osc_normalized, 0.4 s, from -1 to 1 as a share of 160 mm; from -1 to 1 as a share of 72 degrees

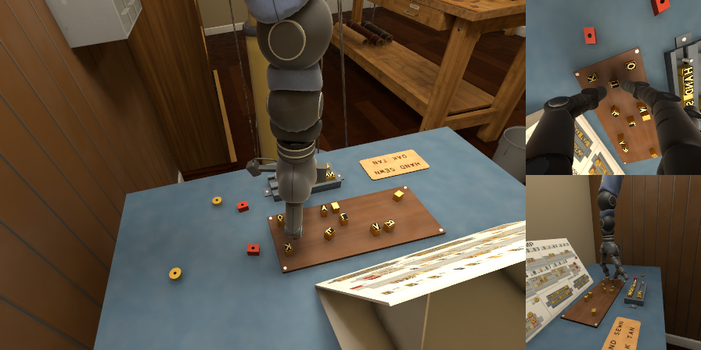R 239 -837 65, 0 1 -100, -18 98 0, 73, tips 0 -22 176, 15 21 178, -15 125 156. Base. Camera 353 -1179 528, -34 65 -68, 92 38 -10

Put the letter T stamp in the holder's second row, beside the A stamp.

[0.002, 0.003, -0.020, 0.001, 0.000, -0.007, 0.05, 0.000, 0.000, 0.000, 0.000, 0.000, 0.000, 0.000, 0.000, 0.000, 0.000, 0.000, 0.000]
